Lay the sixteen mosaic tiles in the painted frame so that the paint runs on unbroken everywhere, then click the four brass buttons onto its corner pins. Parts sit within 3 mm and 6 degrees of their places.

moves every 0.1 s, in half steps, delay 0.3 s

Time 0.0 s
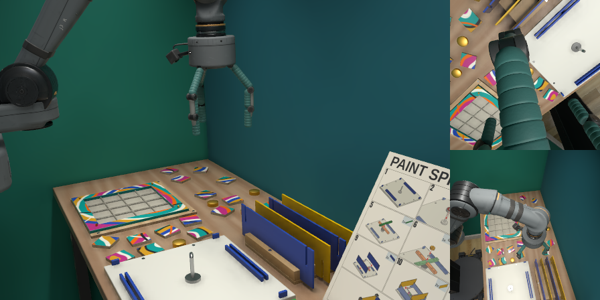C516 R495565511500600499546500411128e439475501

hold
B500505500
B500517500
B500532500
B500545500
B500553500
B500554500
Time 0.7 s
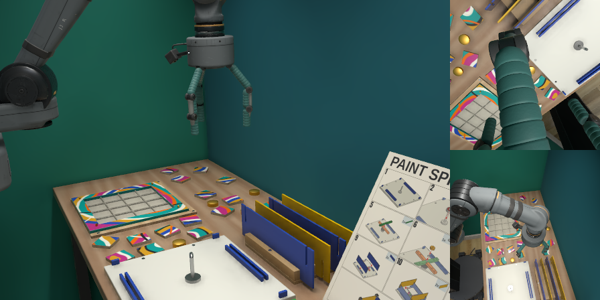C516 R492565516500600500546500411128e436475507

B500549500
B500538500
B500519500
hold
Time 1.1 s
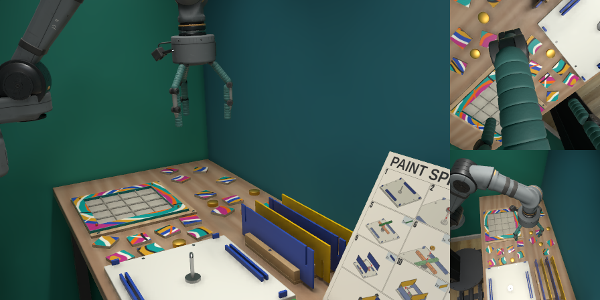C516 R481565538500600499546499411128e425475528

hold
hold
hold
hold
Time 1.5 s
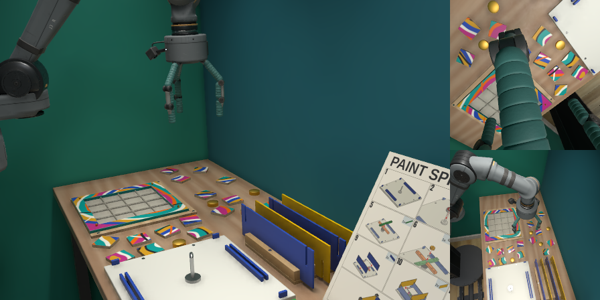C516 R479565542500600499546499411128e423475532

hold
hold
hold
hold
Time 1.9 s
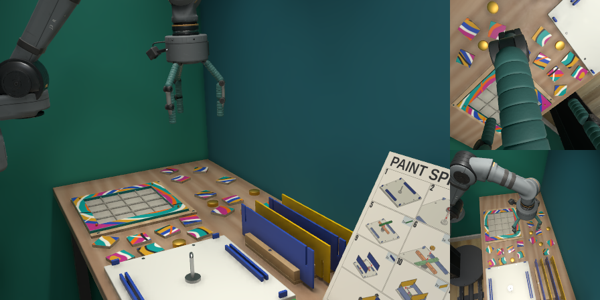C516 R479565542500600499546499411128e423475532

hold
R500502500
R500510500e500510500
R500522500e500524500
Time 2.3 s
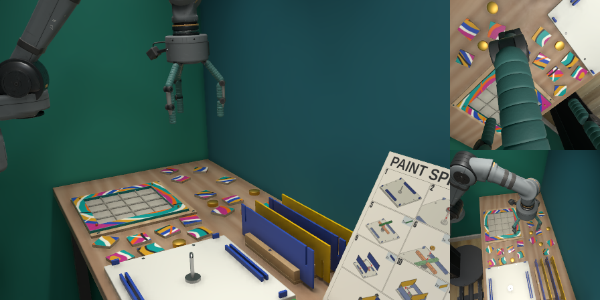C516 R479565542500600499546500411128e423475532

R500534500e500536500
R500546500e502542501
R500552500e502544501
R500550500e502544501
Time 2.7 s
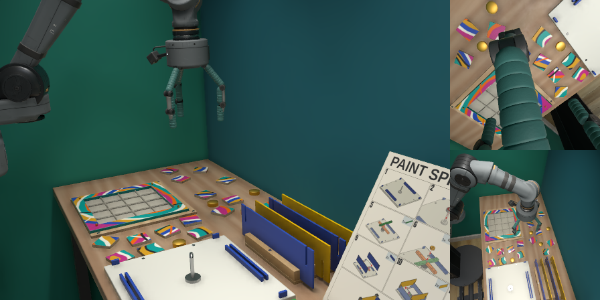C516 R479570542500600499546500411128e423479532

R500544500e500542500
R500540500e500540500
R500538500e500540500
R500542500e500540500
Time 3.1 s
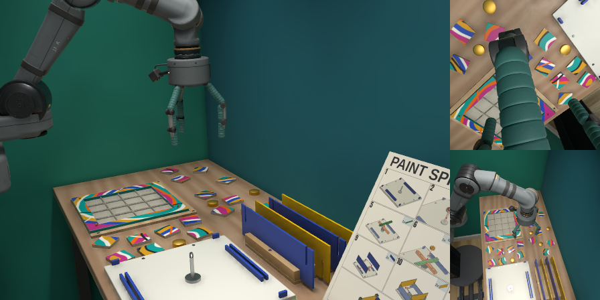C516 R479581542500600499546500411128e424489532

R500540500e500540500
R500538500e500540500
R500538500e498540499
R500540500e498540499
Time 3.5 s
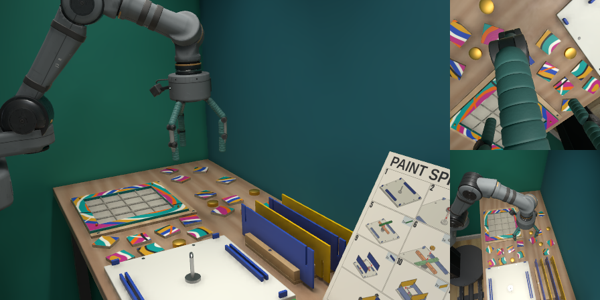C516 R479590542500600499546500411128e424498532

R500534500e498540499
R500522500e496532499
hold
hold
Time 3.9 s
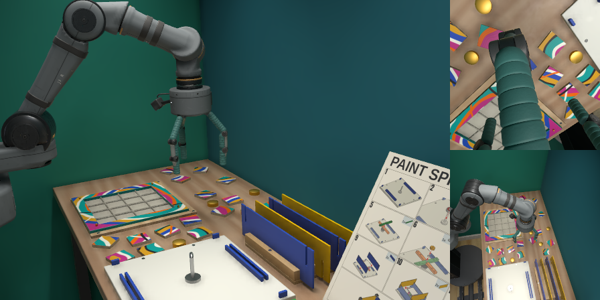C516 R479598542500600499546500411128e424507532

hold
hold
R500502500
R493502496500502500500
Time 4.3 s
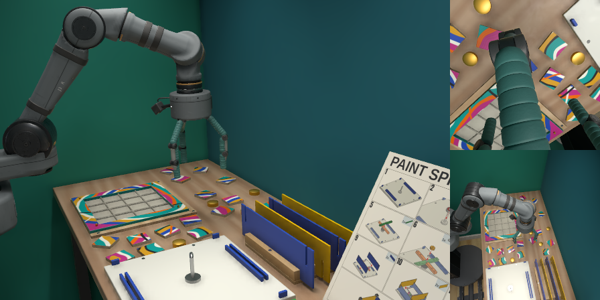C516 R479599542500600499546500411128e423508532

R468500480500514500500
R446500465500524500500
R433510459500528500500
R438518463502526501500
R465514479499516502500
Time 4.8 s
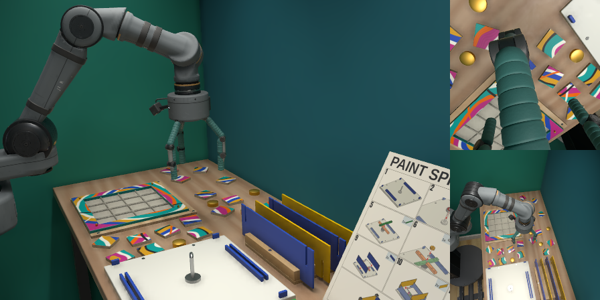C516 R474599539500600500539500408128e418505530

R490506493499506502500
hold
R502500501
R498506499500492500460
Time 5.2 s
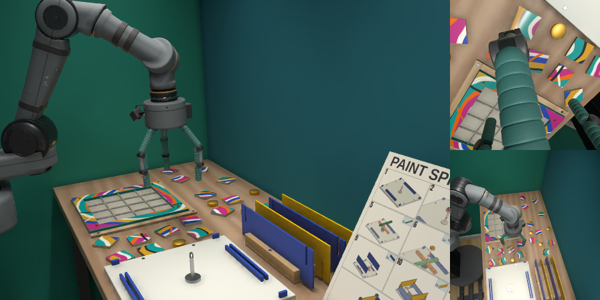C516 R464602533500600500525500403128e411502528

R487540494503470503460
R477572487507448506460
R472588483510440507460
R474580484511444505460
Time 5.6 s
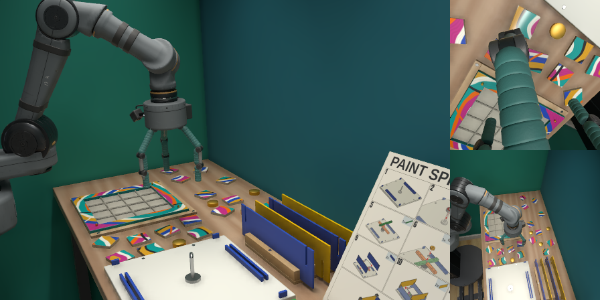C516 R464603533500600501530501405125e412503527

R484546491506466502462
hold
R500500500
hold
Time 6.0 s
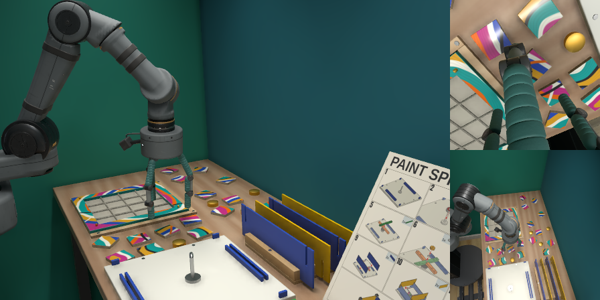C516 R458620530494600506563509423097e420505524

hold
R500508500
R499520502
R499526502
